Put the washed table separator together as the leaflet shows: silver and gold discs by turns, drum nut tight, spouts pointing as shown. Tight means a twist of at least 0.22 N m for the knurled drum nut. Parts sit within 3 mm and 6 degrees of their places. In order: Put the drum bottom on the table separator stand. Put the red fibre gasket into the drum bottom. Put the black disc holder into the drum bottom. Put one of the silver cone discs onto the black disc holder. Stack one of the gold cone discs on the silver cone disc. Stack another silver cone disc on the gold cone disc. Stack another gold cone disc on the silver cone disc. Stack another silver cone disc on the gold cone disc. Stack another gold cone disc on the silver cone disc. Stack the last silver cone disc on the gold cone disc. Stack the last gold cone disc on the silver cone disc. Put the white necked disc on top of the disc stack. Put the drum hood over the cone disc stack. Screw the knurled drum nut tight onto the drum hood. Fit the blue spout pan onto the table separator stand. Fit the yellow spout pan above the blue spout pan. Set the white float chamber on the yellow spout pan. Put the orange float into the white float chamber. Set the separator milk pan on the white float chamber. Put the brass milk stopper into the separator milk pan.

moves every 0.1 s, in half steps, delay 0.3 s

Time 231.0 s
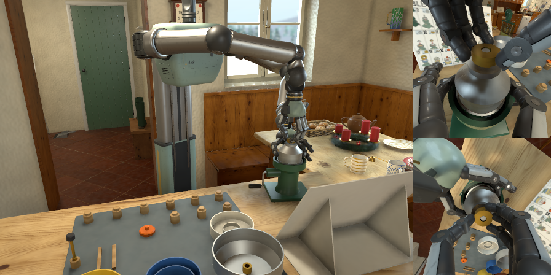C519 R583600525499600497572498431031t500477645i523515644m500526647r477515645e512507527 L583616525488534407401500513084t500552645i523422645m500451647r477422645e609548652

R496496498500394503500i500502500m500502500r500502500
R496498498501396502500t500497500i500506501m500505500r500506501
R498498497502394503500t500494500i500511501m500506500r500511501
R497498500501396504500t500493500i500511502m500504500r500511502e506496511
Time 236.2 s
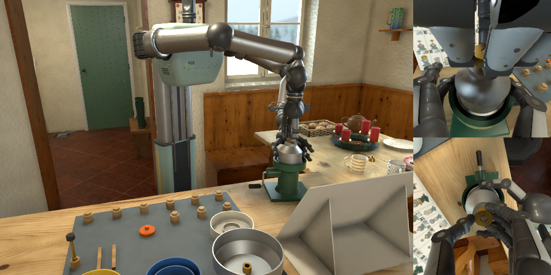C519 R583600525498600497512503599030t500478644i523514644m500526647r477515644e513505529 L583616525488534407401500513084t500553645i523422645m500451647r477422645e609548652

R498498501498606494500e502510506
R497498500499602496500e504508505
R497498500499604496500e504508505
R499498498498604497500e506502505
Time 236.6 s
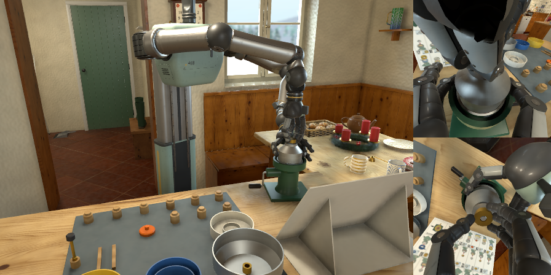C519 R583600525498600497578503562030t500478644i523516645m500525647r477516645e513505529 L583616525488534407401500513084t500553645i523422645m500451647r477422645e609548652

R497498500498604497500e506502508
R497498500496602495500e504506505
R497498500498596494500
R496498498500560497500m500490498
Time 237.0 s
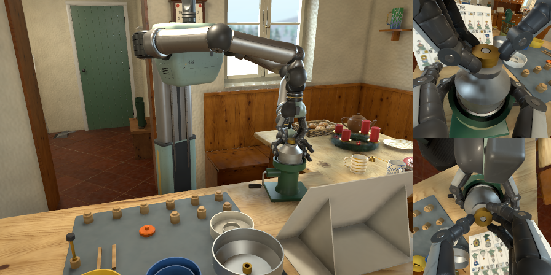C519 R583601525498600497599501489030t500478645i523517645m500525647r477516645e513506529 L583616525488534407401500513084t500552645i523422645m500451647r477422645e609548652

R496498498500522500500
R497498500t500509498
hold
R496498498499498498500t500507498m500492498
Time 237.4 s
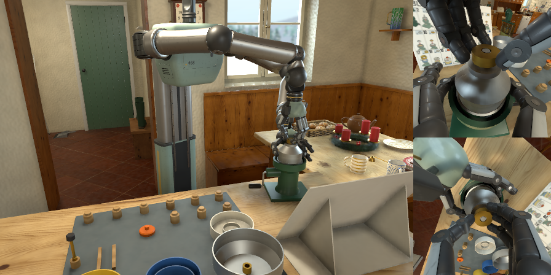C519 R583601525499600497573499432030t500478645i523517645m500525647r477516645e513508528 L583616525488534407401500513084t500553645i523422645m500451647r477422645e609548652

R496498498499492498500t500502499m500497499
R498498497500478500500t500500499m500501500
R499498498501446502500t500499500i500501500r500501500
R499498498501414502500i500502500m500502500r500502500e503480508
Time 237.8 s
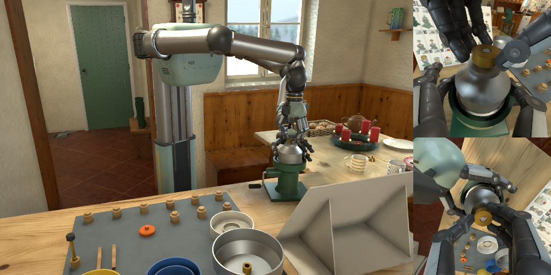C519 R583601525499600497572499431030t500477645i523517645m500525647r477516645e513508528 L583616525488534407401500513084t500553645i523422645m500451647r477422645e609548652

R496498498501396502500
R495496496501396504500t500499499i500504500m500504500r500504500
R496498495501394504500t500495500i500509501m500506500r500510501
R497498500502394503500t500493500i500510501r500511501
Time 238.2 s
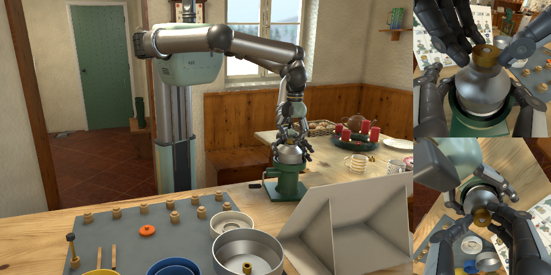C519 R583601525499600497593500462034t500474645i523517645m500526647r477517645e513505529 L583616525488534407401500513084t500553645i523422645m500451647r477422645e609548652

R496498501502398503500t500493500i500508501m500502500r500509501e503494508
R496498501502398503500t500496500m500499500e504506505
R496498501502398503500t500500499i500503500e505506506
R496498501501396502500t500501500e505508506
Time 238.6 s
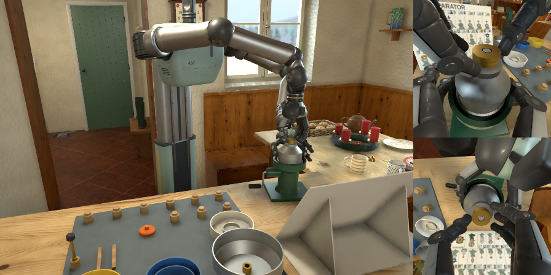C519 R583601525498600498592502539043t500470645i523525646m500531647r477525646e513500531 L583616525488534407401500513084t500553645i523422645m500451647r477422645e609548652

R496498501501396502500r500501500
R496498501501396504500e506508508
R496496501501398504500e507512509
R497498502502400503500e506510508
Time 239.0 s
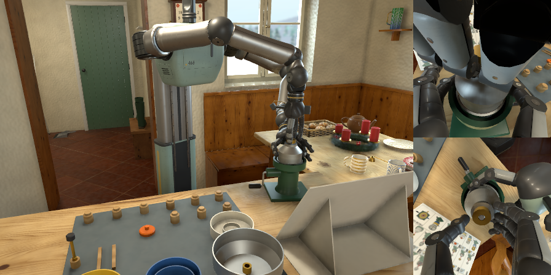C519 R583601525498600498538503592046t500468645i523529646m500531647r477529647e513500531 L583616525488534407401500513084t500553645i523422645m500451647r477422645e609548652

R496498501502396503500e505508506
R494500502501396504500
R494498502500398503500e506502511
R496496501501398502500e504508505
